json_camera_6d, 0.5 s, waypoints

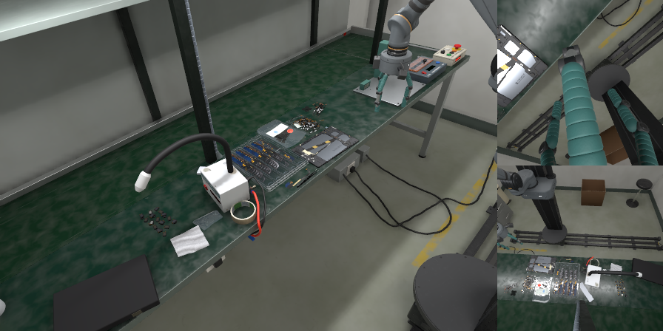R 531 -239 1218, 10 76 64, 76 -47 44, 106. Base. Camera 820, -9 -75 -65
{"arm": {"position": [0.531, -0.239, 1.218], "rotation": [-0.640, -0.446, 0.625, 0.762, -0.473, 0.443], "gripper": 0.106}, "base": [0.000, 0.000, 0.000]}

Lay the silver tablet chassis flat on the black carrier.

{"arm": {"position": [0.417, -0.171, 1.293], "rotation": [-0.614, -0.471, 0.634, 0.785, -0.454, 0.422], "gripper": 0.106}, "base": [0.000, 0.000, 0.000]}
